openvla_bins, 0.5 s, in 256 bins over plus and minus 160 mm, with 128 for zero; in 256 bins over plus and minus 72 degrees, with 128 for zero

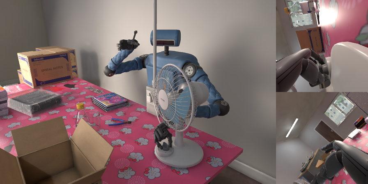R -57 -306 1370, 37 30 -88, -93 6 -37, 96, tips 17 -13 122, 29 106 124, 6 107 125, -18 107 121. L 133 254 1029, 22 72 -65, 94 1 34, 15, tips 17 -25 123, 25 -68 125, 6 -45 63, -14 -43 56. Camera 656, -3 -94 -34

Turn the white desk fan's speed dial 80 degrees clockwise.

128 128 128 128 128 128 255 128 128 128 128 128 128 128 128 128 128 128 128 128 128 128 128 128 128 1 128 132 130 129 125 131 128 128 128 128 128 128
